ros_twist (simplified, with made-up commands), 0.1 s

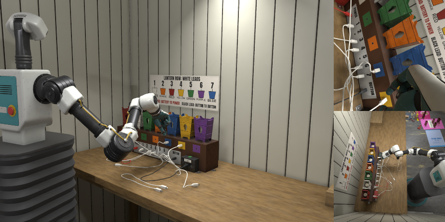R 496 -409 197, 20 -35 -92, 93 36 6, 11, tips 15 28 124, 15 65 125, 7 44 74, -10 40 66, -22 39 59. Base. Camera -845 -1108 530, 88 45 -14, 46 -89 0

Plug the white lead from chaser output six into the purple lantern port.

twist: {linear: {x: -0.040, y: -0.102, z: -0.007}, angular: {x: 0.26, y: -0.26, z: -1.06}}
gripper: {position: 0.011}
thumb: {thumb_x: 0.000, thumb_y: 0.000, thumb_z: 0.000}
index: {index_x: 0.000, index_y: 0.000, index_z: 0.000}
middle: {middle_x: 0.000, middle_y: 0.000, middle_z: 0.000}
ring: {ring_x: 0.000, ring_y: 0.000, ring_z: 0.000}
little: {little_x: 0.000, little_y: 0.000, little_z: 0.000}
cmd_vel: {linear: {x: 0.000, y: 0.000}, angular: {z: 0.00}}
